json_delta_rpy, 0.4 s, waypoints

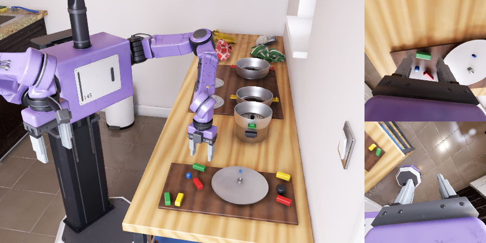R 483 -400 358, 0 0 -100, 8 -100 0, 60. L 529 125 75, 0 2 -100, 97 23 0, 60. Base. Camera 1181 -736 871, -56 64 -52, 75 66 0

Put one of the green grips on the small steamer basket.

{"right": {"position": {"x": -0.2, "y": 0.6, "z": 0.2}}, "left": {"position": {"x": -1.0, "y": -10.2, "z": -51.0}, "rotation": {"roll": -1.1, "pitch": -0.3, "yaw": 0.0}}}
